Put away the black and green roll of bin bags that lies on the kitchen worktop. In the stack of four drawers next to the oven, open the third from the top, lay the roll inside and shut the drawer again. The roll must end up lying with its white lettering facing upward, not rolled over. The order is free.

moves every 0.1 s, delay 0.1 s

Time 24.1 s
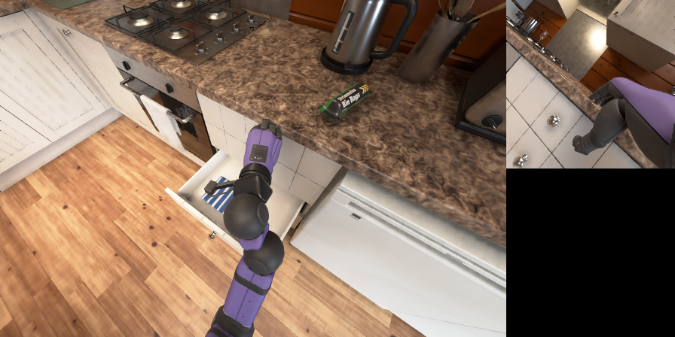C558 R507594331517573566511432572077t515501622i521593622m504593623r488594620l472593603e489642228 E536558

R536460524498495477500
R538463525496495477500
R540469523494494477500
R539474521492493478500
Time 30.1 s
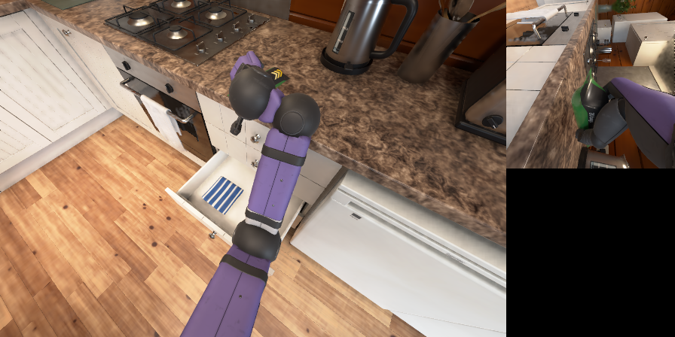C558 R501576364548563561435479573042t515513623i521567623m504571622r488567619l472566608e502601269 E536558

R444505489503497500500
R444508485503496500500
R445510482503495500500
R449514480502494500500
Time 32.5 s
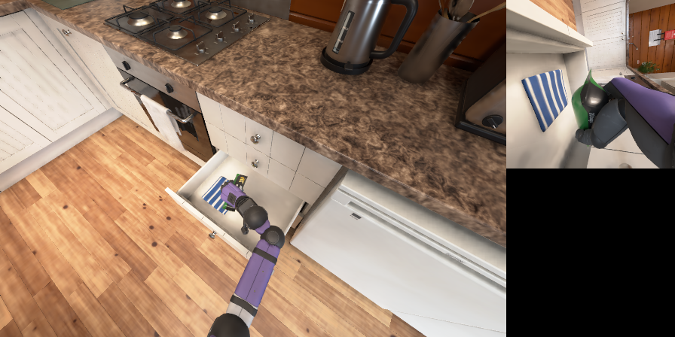C558 R483683334511574566406487531042t515513623i521567623m504571622r488567619l472566608e487644222 E536558

R532541492498502501500
R527539491498502501500
R521536492499502501500
R514533494
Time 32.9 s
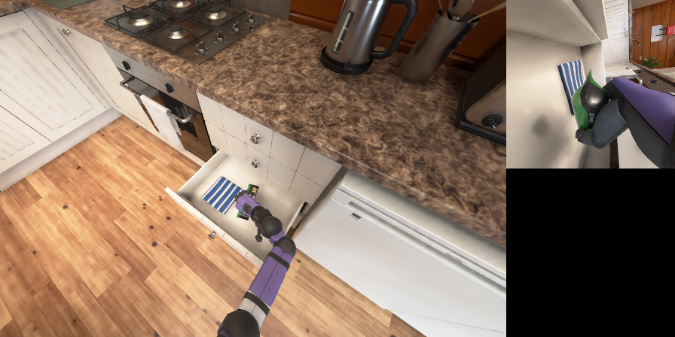C558 R495701331511576564407486533042t515513623i521567623m504571622r488567619l472566608e492643224 E536558

R509529496
R504523498500501499500
R501518499
R499513499
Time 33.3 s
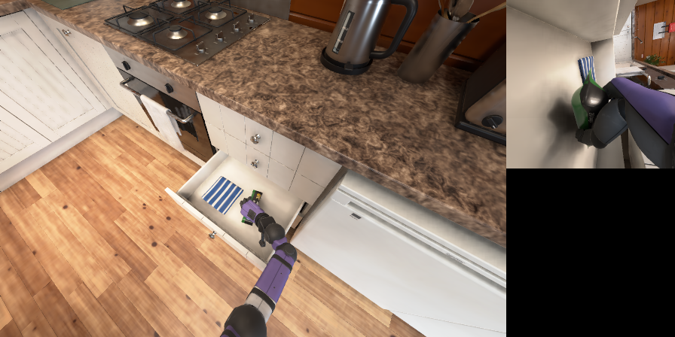C558 R499712329512576564407486534042t515513623i521567623m504571622r488567619l472566608e496640226 E536558

R500509500t500521496i500486497m500498500r500498500
R501505500t501508499i500495499m500499500r500498500
R500502500t502499500i500501500m500501500r500499500l500501500
Rt502498500i499502500m500502500r500500499l500503500
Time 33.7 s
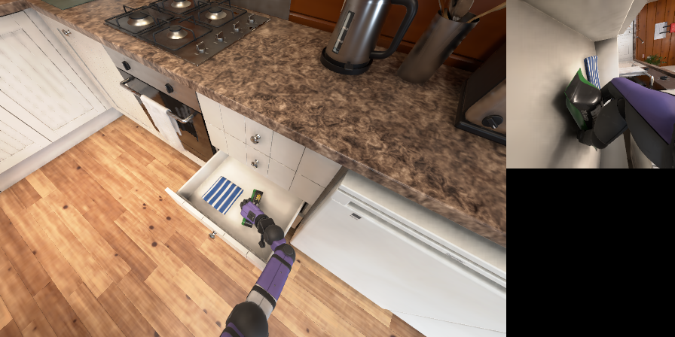C558 R499715329512576564407487534043t513512623i521568623m504572622r487570620l472566608e497639228 E536558

Rt502497500i500503500m500504500r500502499l500504500
Rt501496500i500504500m500505500r500503500l500505500
Rt502491499i500517499m500512500r501513500l500514499
Rt502488498i500518499m500513500r501517500l500514498
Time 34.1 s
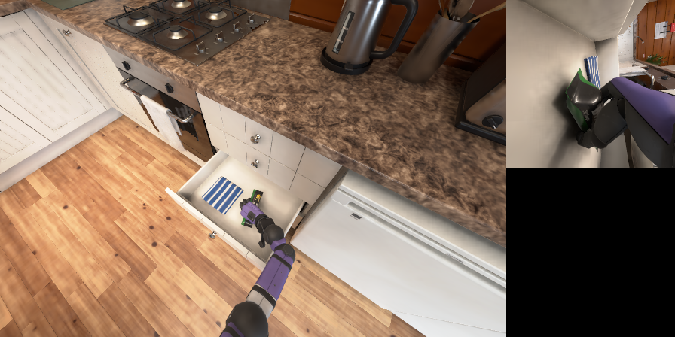C558 R499716329512576564407487534049t513510623i521572623m504576622r487572619l472571608e497639228 E536558

Rt503490498l501513498
Ri500505500l500510497
hold
Rt504499500
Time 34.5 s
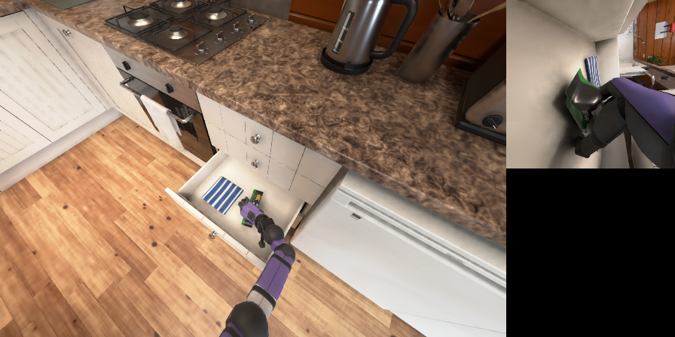C558 R499716329512576564407487534073t513501621i521589623m504588622r488588619l472587605e497639228 E536558

Rt504500501
Rt504501501
Rt504501501
Rt504501501
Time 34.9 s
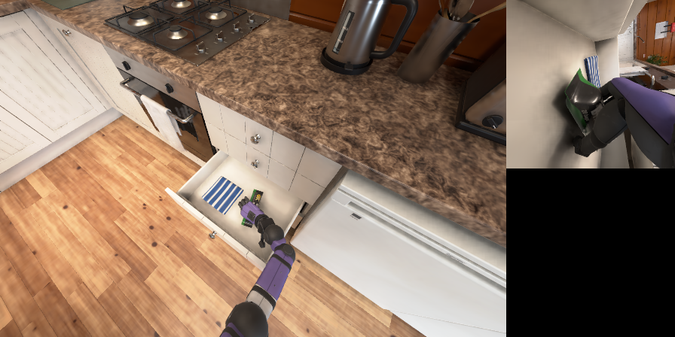C558 R499715329513576564407487534072t514502621i521588623m504588622r488588619l472589604e497640228 E536558

Rt504502501
R499499500
R499490501t505502500
R498478501
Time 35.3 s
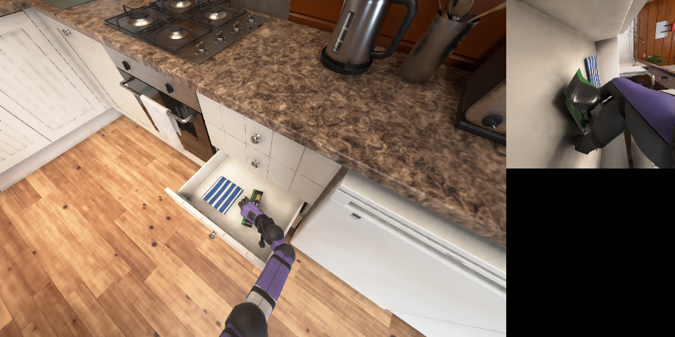C558 R499715329513576564407487534070t516503622i521588623m504588622r488588619l472589604e497640228 E536558

R495466501500500499500t499502500
R490458501500501497500t497503500
R479457500500503496500
R470459496501505494500
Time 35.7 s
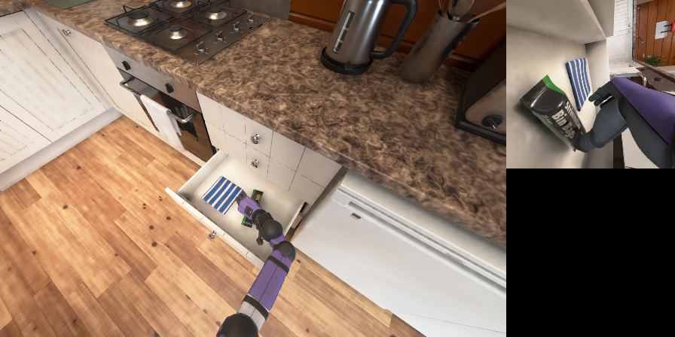C558 R496699329516576563407490536067t516506622i521588623m504588622r488588619l472589604e492643222 E536558

R465465485502507494500
R465470472504507495500
R467476462505507495500
R469481457505506496500
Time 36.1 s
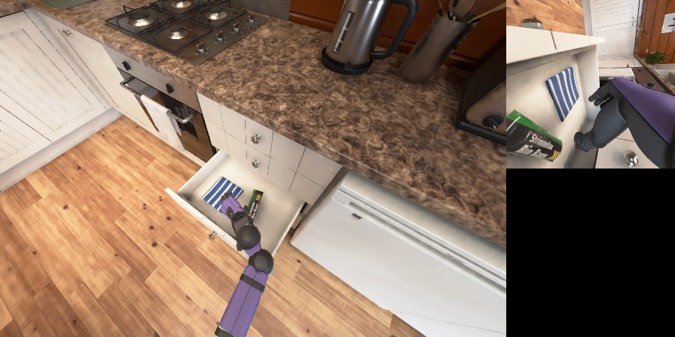C558 R482685321528572564410495544066t516507622i521588623m504588622r488588619l472589604e478649206 E536558

R471485455505505497500
R473486454504505498500
R475489452503504499500
R477493451503504499500
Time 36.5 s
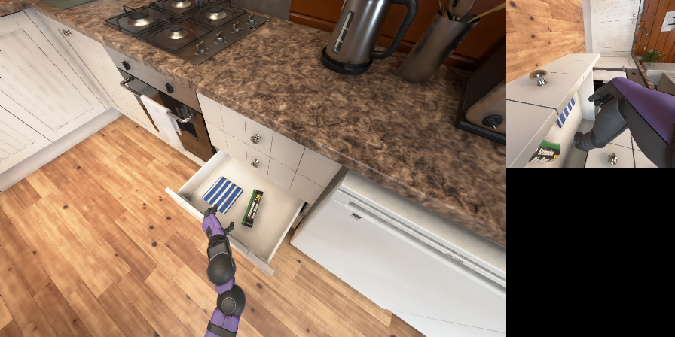C558 R468678299536567565414496551066t516507622i521588623m504588622r488588619l472589604e466648174 E536558

R482503451502503499500
R487516452500503499500
R493531460500503498500
R499542469501503497500
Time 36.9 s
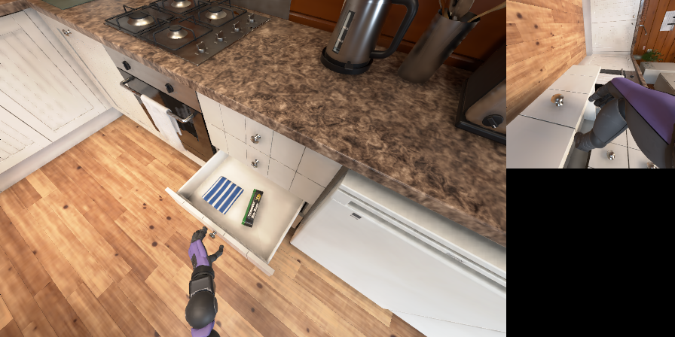C558 R462684279539566564417496555066t516507622i521588623m504588622r488588619l472589604e471641151 E536558

R507547482501503496500
R512545494502502495500
R514532506
R514517514
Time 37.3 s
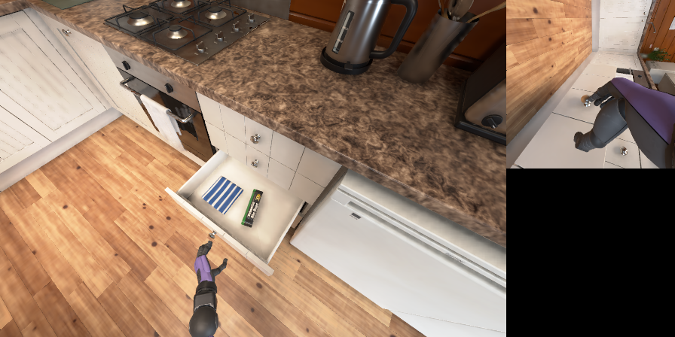C558 R467701275545562564418500557066t516507622i521588623m504588622r488588619l472589604e472640149 E536558

R514506518500501500500
R514502519
R517500522
R519500528
